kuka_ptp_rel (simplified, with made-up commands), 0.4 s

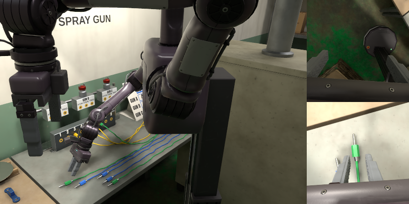R joints 20 51 -60 96 -25 -27 58, 460 -178 60, 42 28 -87, 56 -83 0, 28. L joints 15 147 2 112 -84 58 109, 331 391 604, 0 0 -100, 0 -100 0, 110. Torso joints 903. Base. Camera 170 815 846, -8 -91 -40, -100 7 3

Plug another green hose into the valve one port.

R: PTP_REL {A1 0.21, A2 -0.50, A3 -0.51, A4 -0.89, A5 0.03, A6 1.09, A7 -1.81}
